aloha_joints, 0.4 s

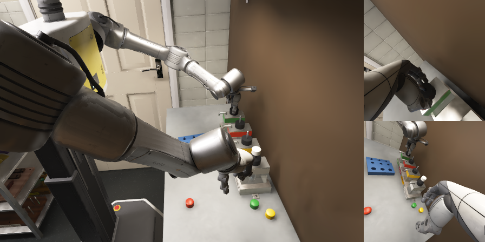R joints 97 84 -137 120 38 -4 48, 553 -342 1099, 0 0 -100, 71 71 0, 52, tips 13 16 134, 26 85 135, 7 85 135, -11 44 71. L joints 55 28 -67 83 37 -111 137, 684 188 1004, 1 -1 -100, -21 -98 0, 41, tips 14 -22 134, 26 -79 136, 7 -79 135, -11 -44 71. Torso joints 922. Base. Camera 431 -769 1615, -1 82 -57, 100 -3 -7
[0.963, 0.491, -1.161, 1.452, 0.644, -1.944, 2.391, 0.39, 0.014, -0.022, 0.134, 0.026, -0.079, 0.136, 0.007, -0.079, 0.135, -0.011, -0.044, 0.071, 1.687, 1.469, -2.388, 2.095, 0.669, -0.074, 0.836, 0.50, 0.013, 0.016, 0.134, 0.026, 0.085, 0.135, 0.007, 0.085, 0.135, -0.011, 0.044, 0.071, 0.922, 0.000, 0.000, 0.000]

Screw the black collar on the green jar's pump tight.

[0.969, 0.557, -1.235, 1.550, 0.612, -1.848, 2.269, 0.22, 0.015, -0.034, 0.131, 0.025, -0.070, 0.134, 0.007, -0.072, 0.134, -0.011, -0.044, 0.069, 1.691, 1.470, -2.391, 2.097, 0.670, -0.074, 0.836, 0.51, 0.013, 0.016, 0.134, 0.026, 0.085, 0.135, 0.007, 0.085, 0.135, -0.011, 0.044, 0.071, 0.921, 0.000, 0.000, 0.000]
